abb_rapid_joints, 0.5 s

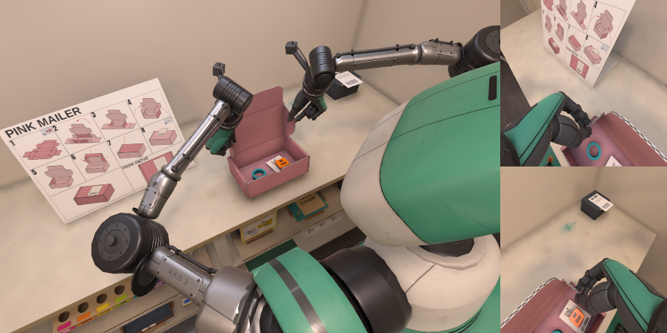R joints 132 37 -106 106 90 -86 148, 552 -90 166, 20 46 -86, 28 -87 -40, 0, tips 16 36 124, 23 50 124, 6 50 125, -10 43 56, -22 42 51. L joints 98 42 -67 108 69 -109 140, 553 122 168, 21 -47 -86, -29 -87 40, 0, tips 15 -36 124, 21 -50 125, 6 -51 124, -10 -42 56, -22 -42 51. Torso joints 148. Base. Camera 61 274 678, 58 -25 -77, -45 -89 -5
T_ROB_R: MoveAbsJ [132.5,37.5,-105.7,105.8,90.3,-86.3,147.9], vmax, fine, tool0;
T_ROB_R: g_MoveTo 0.0;
T_ROB_R: Set_thumb [16.1,35.9,124.2];
T_ROB_R: Set_index [23.1,50.1,124.3];
T_ROB_R: Set_middle [5.6,50.5,124.6];
T_ROB_R: Set_ring [-10.4,42.9,55.7];
T_ROB_R: Set_little [-22.0,41.6,50.8];
T_ROB_L: MoveAbsJ [98.5,41.5,-66.5,108.4,68.8,-108.5,140.5], vmax, fine, tool0;
T_ROB_L: g_MoveTo 0.0;
T_ROB_L: Set_thumb [15.4,-35.9,124.4];
T_ROB_L: Set_index [21.4,-50.3,125.0];
T_ROB_L: Set_middle [6.3,-51.0,124.4];
T_ROB_L: Set_ring [-10.0,-42.2,56.3];
T_ROB_L: Set_little [-21.8,-41.7,51.3];
Set_torso [148.2];
Set_base [0.0,0.0,0.0];

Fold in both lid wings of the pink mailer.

T_ROB_R: MoveAbsJ [131.7,35.6,-105.3,104.6,92.1,-86.4,153.7], vmax, fine, tool0;
T_ROB_R: g_MoveTo 0.4;
T_ROB_R: Set_thumb [19.2,65.9,110.6];
T_ROB_R: Set_index [20.3,40.6,120.2];
T_ROB_R: Set_middle [4.8,35.7,116.5];
T_ROB_R: Set_ring [-10.6,43.2,55.5];
T_ROB_R: Set_little [-21.8,42.3,50.9];
T_ROB_L: MoveAbsJ [99.9,40.2,-68.7,107.3,71.6,-107.7,147.4], vmax, fine, tool0;
T_ROB_L: Set_thumb [19.4,-65.4,111.5];
T_ROB_L: Set_index [19.7,-37.3,119.0];
T_ROB_L: Set_middle [4.8,-37.3,117.2];
T_ROB_L: Set_ring [-10.4,-41.7,56.8];
T_ROB_L: Set_little [-21.5,-41.7,51.3];
Set_base [0.1,0.0,0.0];
